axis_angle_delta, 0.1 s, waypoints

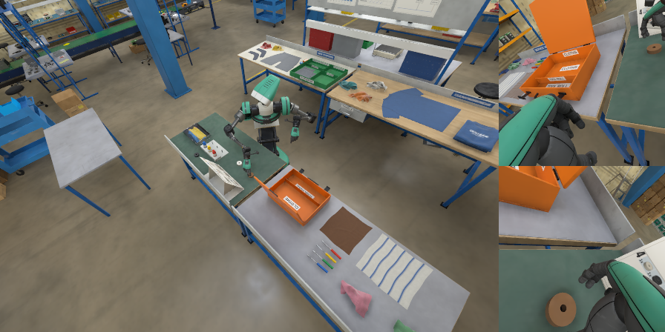R 684 -232 71, -1 0 -100, 99 -12 -1, 74, tips 15 2 124, 24 92 125, 7 91 125, -10 41 66, -21 39 59. L 450 203 183, 6 -19 -98, -98 19 -9, 23, tips 15 -21 124, 15 -73 125, 6 -43 74, -10 -40 66, -21 -39 60. Base. Camera 1903 -119 1656, -63 -6 -78, 5 99 -12

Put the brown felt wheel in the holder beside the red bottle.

right position: 0.2 0.2 -1.4; rotation: 0.20 -0.94 -0.29 0.2; gripper: 7.4; thumb: 0.0 0.0 0.0; index: 0.0 0.0 0.0; middle: 0.0 0.0 0.0; little: 0.0 0.0 0.0
left position: 0.1 0.0 -0.1; rotation: 0.00 0.89 0.45 0.4; gripper: 2.2; thumb: 0.0 0.0 0.0; index: 0.0 0.0 0.0; middle: 0.0 0.0 0.0; ring: 0.0 0.0 -0.1; little: 0.1 0.0 -0.2
base: 0.0 0.0 0.0
